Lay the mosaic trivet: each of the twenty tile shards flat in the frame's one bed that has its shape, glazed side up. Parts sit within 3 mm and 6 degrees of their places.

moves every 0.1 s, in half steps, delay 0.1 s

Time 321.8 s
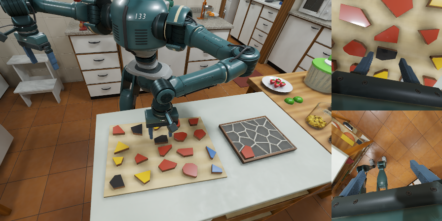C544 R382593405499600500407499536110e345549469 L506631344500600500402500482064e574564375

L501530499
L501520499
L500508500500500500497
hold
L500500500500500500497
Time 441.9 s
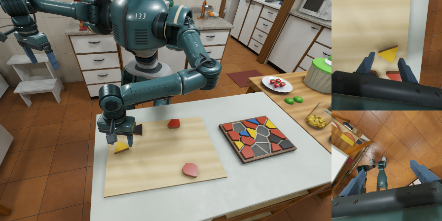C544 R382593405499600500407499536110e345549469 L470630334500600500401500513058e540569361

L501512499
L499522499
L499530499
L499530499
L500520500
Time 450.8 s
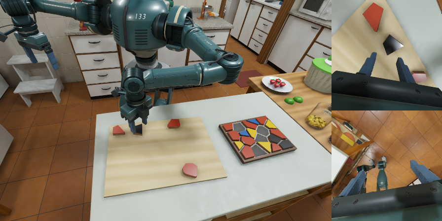C544 R382593405499600500407499536110e345549469 L480627351501600500566500575050e555566364

L409518509500514503500
L445520506500508500500
L476514501500504500500
hold
L500500500
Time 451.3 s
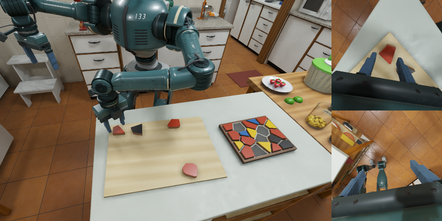C544 R382593405499600500407499536110e345549469 L460631353501600500574499567050e535569360

hold
L500502500
L500510500499500501500
L501520501497500500500
L501526501
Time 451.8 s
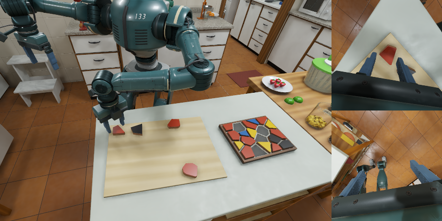C544 R382593405499600500407499536110e345549469 L460632353500600500574500567050e535570360

L499526501
L499516499
L500506500500500500497
hold
L500500500500500500497
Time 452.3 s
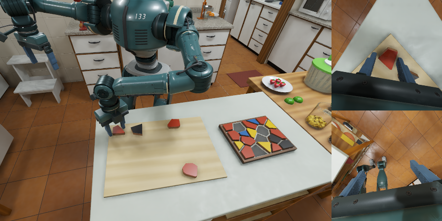C544 R382593405499600500407499536110e345549469 L460636353500600499574500567047e535572360

L500500500
L500500500500500500497
hold
L500500500500500500497
hold
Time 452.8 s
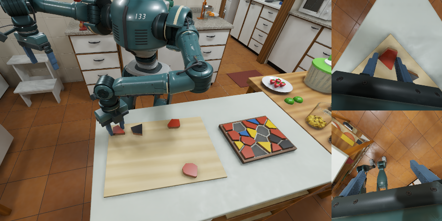C544 R382593405499600500407499536110e345549469 L460636353500600499574500567041e535572360

L500498500
L500488500
L501474501
L508460500500492500500
L523454498500484500500
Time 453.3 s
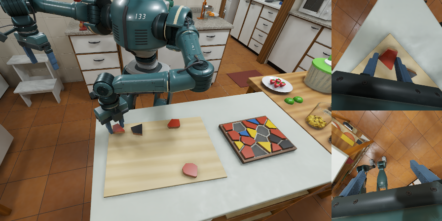C544 R382593405499600500407499536110e345549469 L461632354500600499572500569040e536570360

L542458498500468500500
L564466500500452500500
L582478499501438501500
L595490498501430501500
L600498498500424500500e591492535
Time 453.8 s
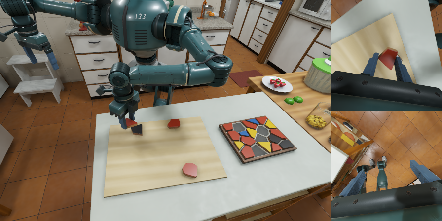C544 R382593405500600500407499536110e345549469 L476624353499600499540501591040e549566362

L599500500500424500500e585490540
L598500498500424500500
L599500500501424499500
L599500500501426499500
L598500498500426500500
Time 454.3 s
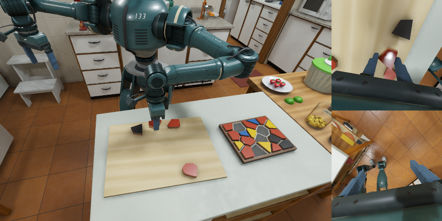C544 R382593405500600500407499536110e345549469 L502624353500600499472501596040e573565374

L598500498500424500500
L599500500500424500500
L599500497501426499500
L599500497501426499500
L598500498500424500500
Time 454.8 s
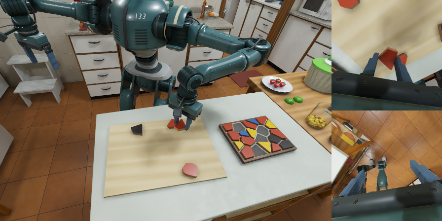C544 R382593405500600500407499536110e345549469 L531624352500600500413500550040e593563396

L599500500500424500500
L599500500500426500500
L599500497500426500500
L599500497500426500500e521494554
L598500498501426499500e519500551
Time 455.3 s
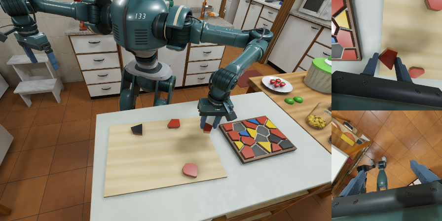C544 R382593405499600500407499536110e345549469 L555624351500600499401500489040e600560410

L598500498501424499500
L598500498500424500500
L599500497500426500500
L599500497500426500500
L598500498500426500500
